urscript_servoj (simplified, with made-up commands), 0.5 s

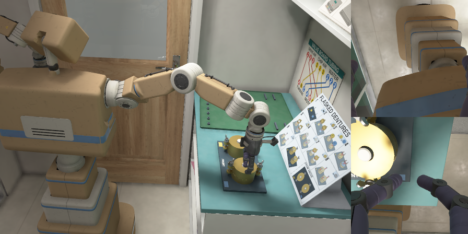R joints 31 131 -135 54 22 70 -99, -176 -756 135, 0 0 -100, -100 -4 0, 18, tips 0 -17 146, 0 17 146. L joints 139 20 -81 140 -65 45 -45, 185 131 172, 0 0 -100, 0 -100 0, 126, tips 0 75 146, 0 -74 147. Torso joints 433. Base. Camera -979 -517 895, 82 3 -57, 7 -100 4
right: servoj([0.5387, 2.2881, -2.3502, 0.9407, 0.3925, 1.2210, -1.7221])
right: rq_move(219)
right: set_thumb([0.000, -0.017, 0.146])
right: set_index([0.000, 0.017, 0.146])
left: servoj([2.4237, 0.3471, -1.4061, 2.4468, -1.1329, 0.7901, -0.7881])
left: rq_move(0)
left: set_thumb([0.000, 0.075, 0.146])
left: set_index([0.000, -0.074, 0.147])
set_torso([0.433])
set_base([0.000, 0.000, 0.0000])

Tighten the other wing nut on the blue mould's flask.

right: servoj([0.5718, 2.2743, -2.3666, 0.9066, 0.3807, 1.2373, -1.7313])
left: servoj([2.4307, 0.3303, -1.3947, 2.4452, -1.1252, 0.7950, -0.7647])
set_base([0.069, 0.044, 0.0013])
